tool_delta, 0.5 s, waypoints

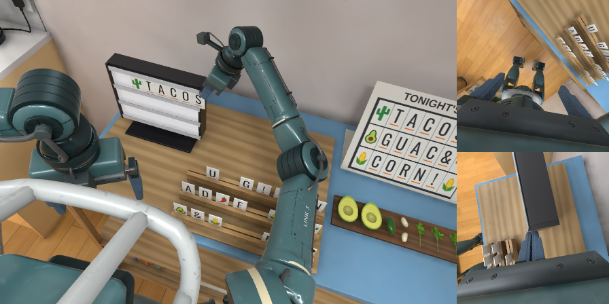R -26 572 632, -43 89 14, 30 -1 95, 1. L -179 452 238, 0 100 0, 97 0 24, 110. Base. Camera 832, 5 80 60, 100 -7 0

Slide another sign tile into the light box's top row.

R500500500500500500515 L500500500
